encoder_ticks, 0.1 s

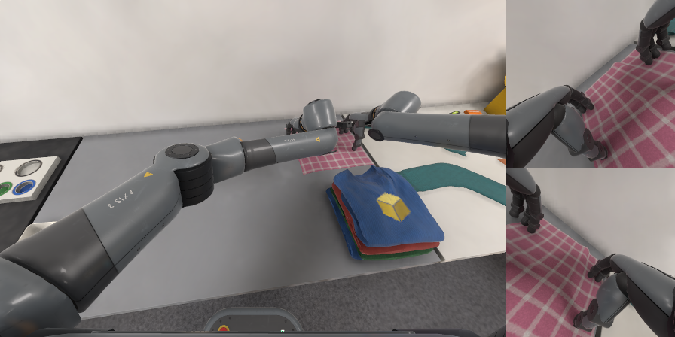R joints 79 74 -102 89 73 -27 40, 688 -350 796, 1 -1 -100, 99 14 1, 73, tips 17 1 123, 27 89 124, 6 93 125, -16 89 121. L joints 77 -2 -75 51 37 -73 83, 662 -169 797, 2 0 -100, -99 -13 -2, 73, tips 16 -2 125, 27 -89 126, 6 -94 125, -16 -90 121. Torso joints 542. Base. Head 0 50. Camera 125 0 1292, 64 0 -77, 0 -100 0
2951,2890,883,3062,2878,1746,2503,73,17,1,123,27,89,124,6,93,125,-16,89,121,2924,2027,1191,2625,2470,1221,2995,73,16,-2,125,27,-89,126,6,-94,125,-16,-90,121,542,0,0,2048,2048,2617

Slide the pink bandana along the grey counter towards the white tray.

2951,2883,882,3053,2890,1745,2493,53,18,16,124,26,80,125,6,87,125,-16,84,121,2924,2022,1187,2614,2469,1228,2994,58,17,-15,125,27,-85,126,6,-91,125,-17,-90,121,541,0,0,2048,2048,2616
